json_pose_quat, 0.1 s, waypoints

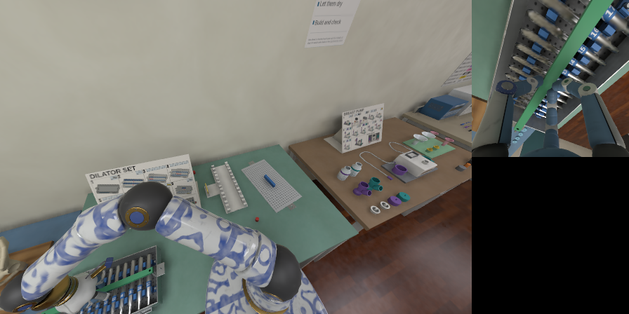R 228 529 76, 6 1 -100, -100 -2 -6, 12, tips 0 -21 146, 8 7 142, -7 7 142. Base. Camera 17 123 769, 67 -25 -70, -34 -94 0
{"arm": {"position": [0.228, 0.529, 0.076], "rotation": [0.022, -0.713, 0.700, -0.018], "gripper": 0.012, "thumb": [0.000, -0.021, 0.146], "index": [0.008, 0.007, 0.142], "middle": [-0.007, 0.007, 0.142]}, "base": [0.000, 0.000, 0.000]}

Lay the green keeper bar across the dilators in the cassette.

{"arm": {"position": [0.227, 0.528, 0.067], "rotation": [0.017, -0.712, 0.702, -0.012], "gripper": 0.000, "thumb": [0.000, -0.003, 0.137], "index": [0.009, -0.005, 0.139], "middle": [-0.006, -0.005, 0.138]}, "base": [0.001, 0.000, 0.000]}
